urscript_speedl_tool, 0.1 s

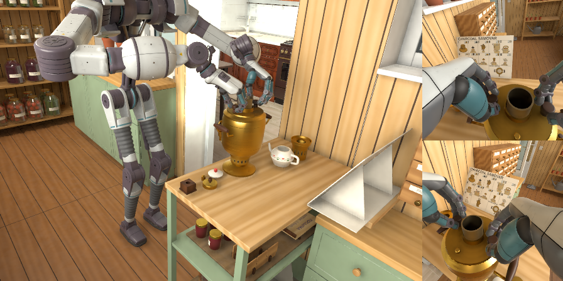R 113 401 1165, 24 90 37, 83 1 -56, 15, tips 21 41 152, 34 75 154, 9 76 154. L 206 401 1245, -16 91 -39, -92 0 39, 15, tips 22 -41 153, 34 -77 154, 8 -77 154. Base. Camera 708, 2 43 90, 100 -5 0

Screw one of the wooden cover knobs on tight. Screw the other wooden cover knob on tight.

speedl(in_tool([-0.006, 0.004, -0.002, -0.45, -0.09, 0.87]), a=5) # right
rq_move(254) # right
set_thumb([0.000, -0.024, 0.009]) # right
set_index([-0.002, 0.008, 0.010]) # right
set_middle([0.000, 0.000, 0.000]) # right
speedl(in_tool([0.001, -0.005, 0.003, -0.47, -0.01, 0.92]), a=5) # left
rq_move(255) # left
set_thumb([-0.009, 0.024, 0.009]) # left
set_index([0.000, 0.000, 0.000]) # left
set_middle([0.005, -0.016, 0.006]) # left
set_base([0.000, 0.000, 0.00])
